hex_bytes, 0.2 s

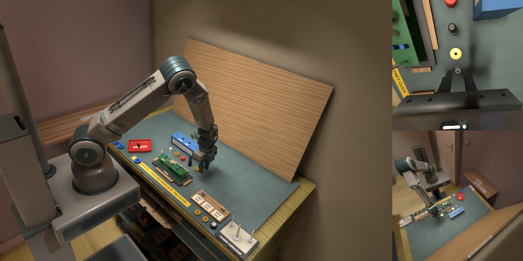R 92 832 919, 1 100 0, 72 -1 70, 26. Base. Camera 1700, 4 56 83, 100 -7 0

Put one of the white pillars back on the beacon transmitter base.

8058058A2800800800C31800800800
